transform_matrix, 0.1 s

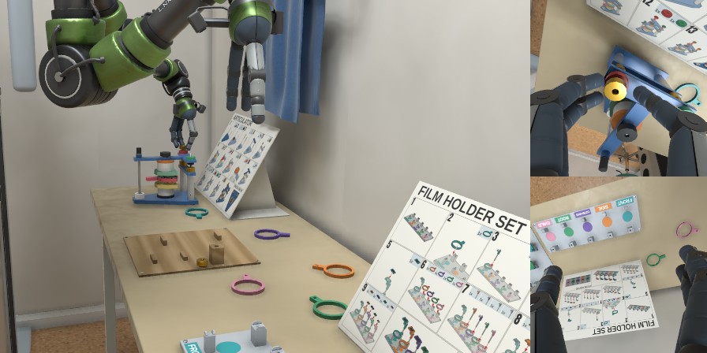R 301 -469 402, 0 1 -100, 14 99 0, 126, tips 0 -75 146, 12 74 147, -12 74 147. L 446 593 170, -3 3 -100, 37 -93 -4, 33, tips 0 25 145, 12 -24 146, -12 -24 146. Base. Camera 36 -1241 481, 35 91 -22, 94 -35 3
right matrix: -0.990 0.141 -0.004 0.301 0.141 0.990 0.005 -0.469 0.005 0.005 -1.000 0.402; gripper: 0.126; thumb: 0.000 -0.075 0.146; index: 0.012 0.074 0.147; middle: -0.012 0.074 0.147
left matrix: 0.927 0.375 -0.026 0.446 0.375 -0.926 0.028 0.593 -0.014 -0.035 -0.999 0.170; gripper: 0.033; thumb: 0.000 0.025 0.145; index: 0.012 -0.024 0.146; middle: -0.012 -0.024 0.146
base: 0.000 0.000 0.000

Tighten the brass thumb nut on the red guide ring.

right matrix: -0.990 0.141 -0.005 0.301 0.141 0.990 0.006 -0.469 0.006 0.005 -1.000 0.402
left matrix: 0.580 0.814 -0.027 0.449 0.815 -0.580 0.014 0.594 -0.004 -0.030 -1.000 0.170; index: 0.012 -0.025 0.146; middle: -0.012 -0.025 0.146
